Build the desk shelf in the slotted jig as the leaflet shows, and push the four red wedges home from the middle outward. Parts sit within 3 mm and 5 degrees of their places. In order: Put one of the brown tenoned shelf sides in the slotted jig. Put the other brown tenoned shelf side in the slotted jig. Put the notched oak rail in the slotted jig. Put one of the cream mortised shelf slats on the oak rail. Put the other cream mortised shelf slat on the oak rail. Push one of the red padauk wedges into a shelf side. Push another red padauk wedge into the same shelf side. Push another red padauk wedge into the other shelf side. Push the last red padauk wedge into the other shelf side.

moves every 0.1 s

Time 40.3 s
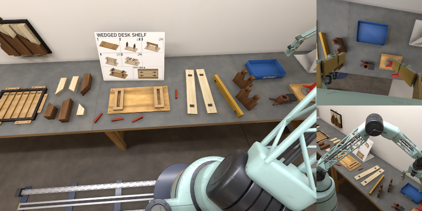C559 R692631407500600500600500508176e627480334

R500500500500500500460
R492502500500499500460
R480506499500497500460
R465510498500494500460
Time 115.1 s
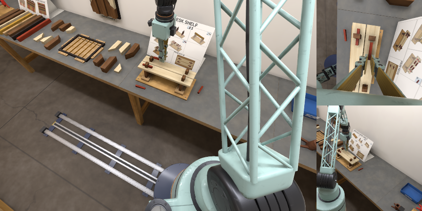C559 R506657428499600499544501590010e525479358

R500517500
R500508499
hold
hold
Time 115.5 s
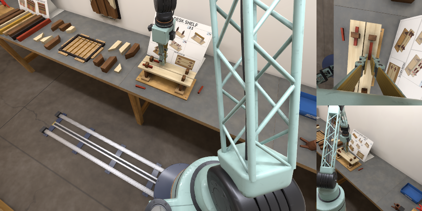C559 R507662427500600500544500590010e523482361

hold
hold
R499501500
R499501501
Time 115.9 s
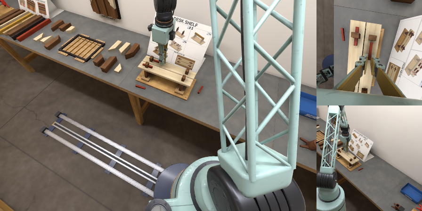C559 R506662427500600500544500590010e523482361

R498502502
R496501502
R495501502
R494500502
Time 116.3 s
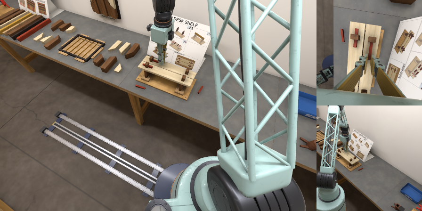C559 R505662428500600500544500590010e523482361

R494500503
R494500503
R495500503
R495500503
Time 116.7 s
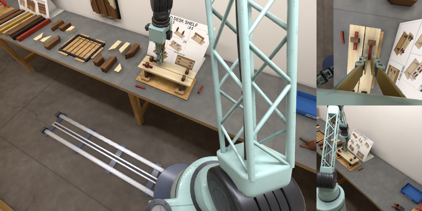C559 R502662429500600500544500590010e521483362

R495500503
R495500503
R495500502
R495500502
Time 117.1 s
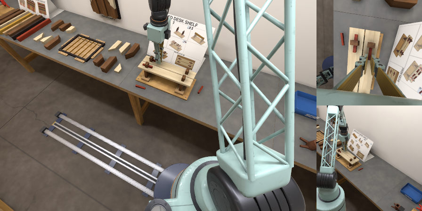C559 R500662431500600500544500590010e520484362

R495500502
R495500503
R494501503
R494501503
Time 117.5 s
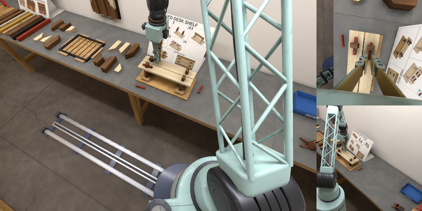C559 R498663432500600500544500590010e519485362

R494500502
R495500502
R495500503
R495500503
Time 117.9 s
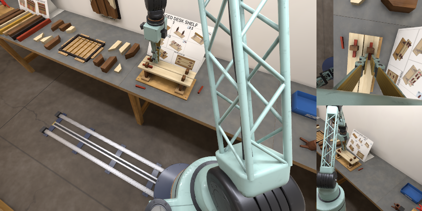C559 R496663433500600500544500590010e517485363

hold
hold
hold
R500499500500500500515
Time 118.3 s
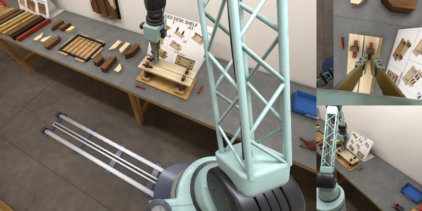C559 R495663433500600500544500590010e517486363

hold
hold
hold
hold
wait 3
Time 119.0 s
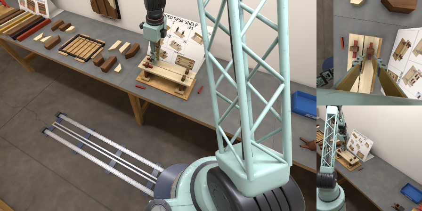C559 R495662433500600500544500590026e517486363

R500488500
R500474499
R496464495
R489466491
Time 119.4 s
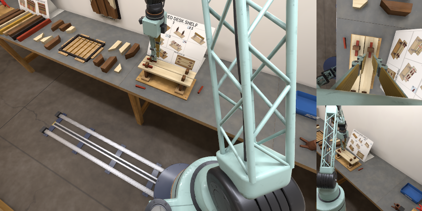C559 R495653432500600500544500590026e518480358

R478477480499498500500
R467488470499496500500
R459501463499495500500
R456509461499494500500
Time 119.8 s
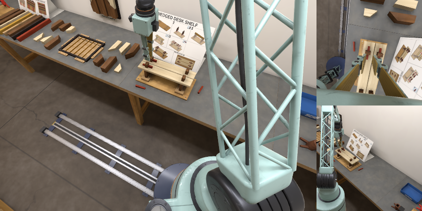C559 R485647423500600500541500591026e512474348

R457518460499494500500
R459524463499495500500
R467532469499496501500
R475538476
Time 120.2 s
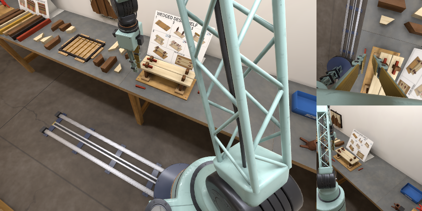C559 R467655407502600501533499594026e499477345

R486541487499499502500
R494542495
R500537500
R501530501
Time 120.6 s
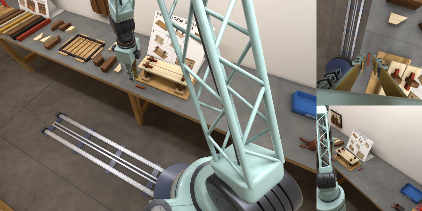C559 R462672402501600500532500595026e491486352

R501521500
R500515500
R500508500
hold
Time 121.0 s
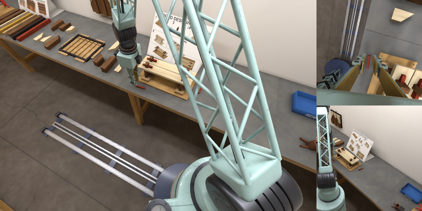C559 R462680402500600499532500595026e490491356

R500500500
hold
R500501500
R501506500
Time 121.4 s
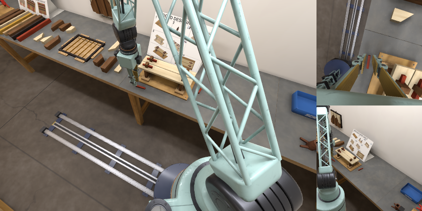C559 R462681402500600500532500595026e489491356

R501512500
R500517500
R500516499
R500513500
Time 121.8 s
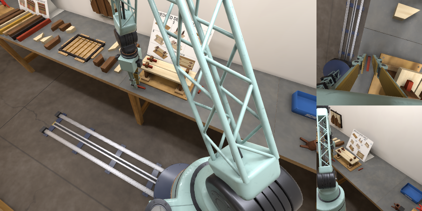C559 R462687402500600500532500595026e488495359

R500509500
R500505500
hold
hold
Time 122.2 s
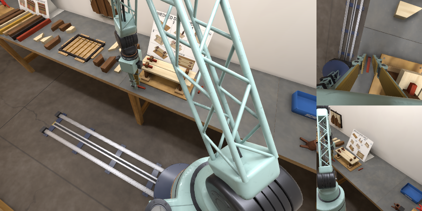C559 R462689402500600500532500595026e487497360

R500500500500500500474
hold
hold
hold
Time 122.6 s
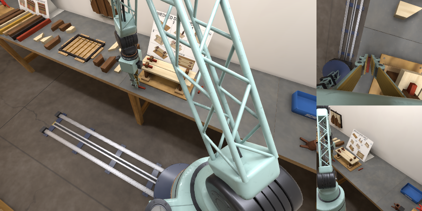C559 R462689402500600500532500595011e487497360

hold
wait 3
R500486500
R502471500
R509456500
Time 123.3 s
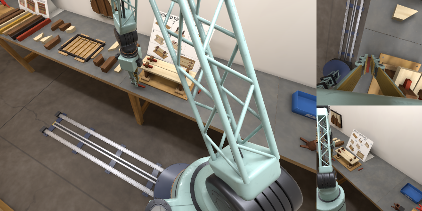C559 R463683402500600500532500595010e489493357

R518452501
R532453500499502499500
R544458501499503499500
R553464502499504499500
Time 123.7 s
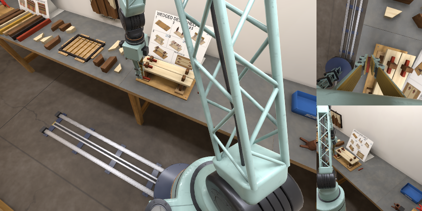C559 R475664403499600501534499594010e502478348

R557468502498504499500
R559472501499505499500
R559476501499505498500
R557482500499504498500
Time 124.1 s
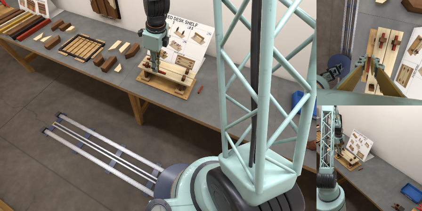C559 R499652403498600501540500592010e521467343

R552489501499503497500
R544502501499503497500
R534513501
R520524501500501498500
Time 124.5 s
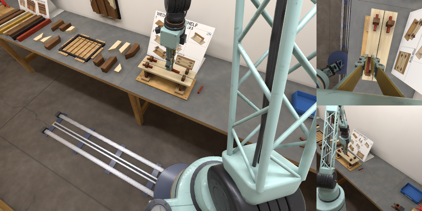C559 R517651404499600500543501590010e531466344

R508527500
R502524499
R500518500
R500509500
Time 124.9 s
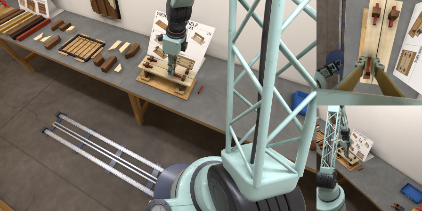C559 R519660404500600500544500590010e531471351

R500503500
hold
hold
hold
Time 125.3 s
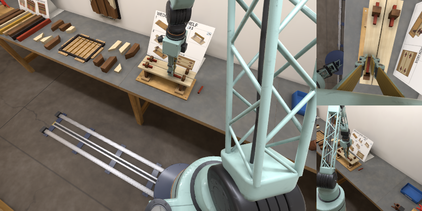C559 R519662404500600500544500590010e530472351

R501501499
R501502499
R503502498500501500500
R504501498
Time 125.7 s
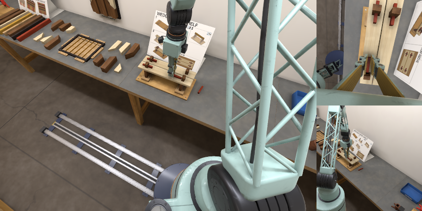C559 R520662403500600500544500590010e531472352

R505500497500500500500
R505500498
R505500498
R506500497
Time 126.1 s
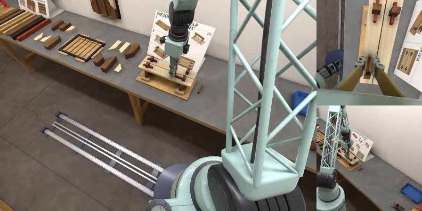C559 R522662403499600500544500590010e532472351

R507501496
R499500500
hold
hold
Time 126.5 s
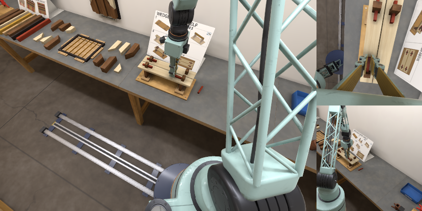C559 R522662403500600500544500590010e532472351

hold
hold
R500500500
R499501501
R496501502
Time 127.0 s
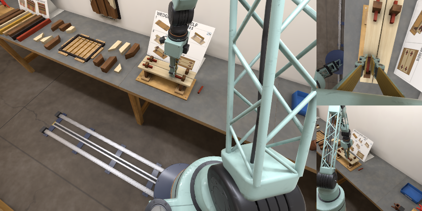C559 R522662403500600500544500590010e532472351

R495500502
hold
hold
hold
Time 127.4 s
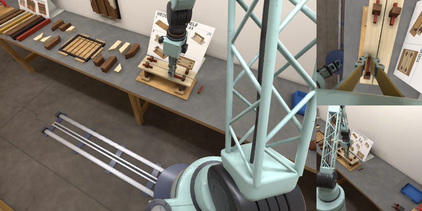C559 R520662403500600500544500590010e531472352

hold
R501500501
R502501500
R504501499
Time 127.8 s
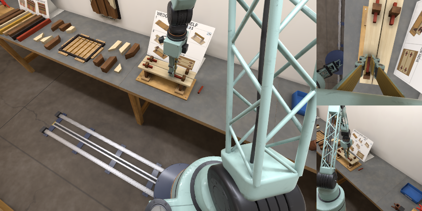C559 R521662403500600500544500590010e531472352

R505500497
R505499497
R505500497
R505500498
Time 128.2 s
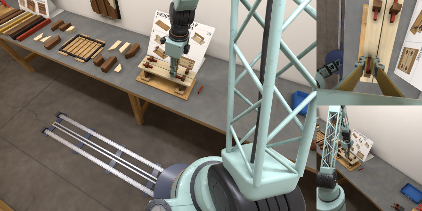C559 R523662402500600500544500590010e533472351

R505500498
R506500497
R506501497
R506500497
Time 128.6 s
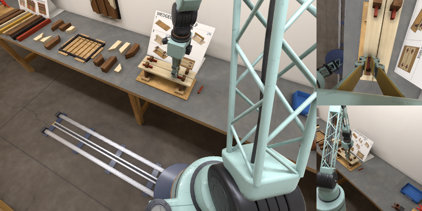C559 R525662401500600500544500590010e534471351

R505500497
R505500497
R505500497
R505500497
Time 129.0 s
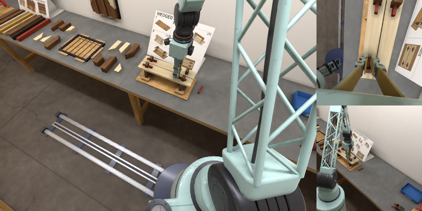C559 R527662400500600500544500590010e535471351

R505500498
R505500498
R505500497
R505500498
